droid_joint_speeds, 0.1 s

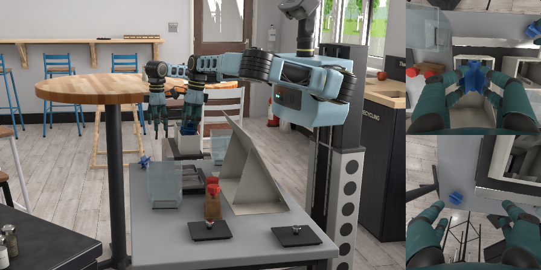R joints 75 56 -69 89 81 -99 -59, 518 -316 208, 0 0 -100, 0 100 0, 99, tips 19 -58 131, 19 58 131, -19 57 131, -19 -57 131. L joints 105 -3 -98 80 -83 81 -16, 449 -108 248, 16 -3 -99, -14 -99 0, 12, tips 19 16 128, 19 -12 128, -19 -14 128, -19 14 128. Torso joints 674. Base. Camera 925 1404 633, -32 -91 -26, -94 33 1

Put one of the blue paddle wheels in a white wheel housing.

[0.00, 0.00, 0.00, 0.00, 0.00, 0.00, 0.00, 0.11, 0.000, 0.000, 0.000, 0.000, 0.000, 0.000, 0.000, 0.000, 0.000, 0.000, 0.000, 0.000, -0.07, -0.08, 0.03, -0.23, 0.15, 0.13, -0.17, 1.00, 0.000, 0.000, 0.000, 0.000, 0.000, 0.000, 0.000, 0.000, 0.000, 0.000, 0.000, 0.000, 0.000, 0.000, 0.000, 0.00]
